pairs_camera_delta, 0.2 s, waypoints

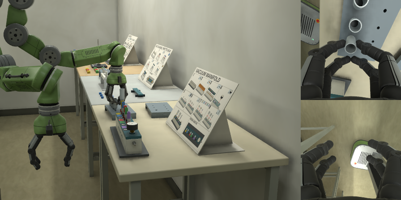R -294 184 1150, -1 97 23, -97 5 -24, 68, tips 18 -42 146, 18 42 146, -18 42 146, -18 -42 147. L -166 10 1896, -1 97 23, 89 -10 44, 16, tips 19 16 147, 18 -17 147, -18 -7 144, -18 8 144. Base. Camera 1384, 0 -97 -23

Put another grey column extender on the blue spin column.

R: position x=+0 y=+0 z=+0 grip=+1 thumb thumb_x=+0 thumb_y=+0 thumb_z=+0 index index_x=+0 index_y=+1 index_z=+0 middle middle_x=+0 middle_y=+0 middle_z=+0 ring ring_x=+0 ring_y=-1 ring_z=+0 | L: position x=+2 y=-20 z=-12 grip=-15 thumb thumb_x=+0 thumb_y=-8 thumb_z=-3 index index_x=+0 index_y=+11 index_z=-4 middle middle_x=+0 middle_y=+1 middle_z=+0 ring ring_x=+0 ring_y=-1 ring_z=+0 | base forward=+0 left=+0 turn_left=+0.0
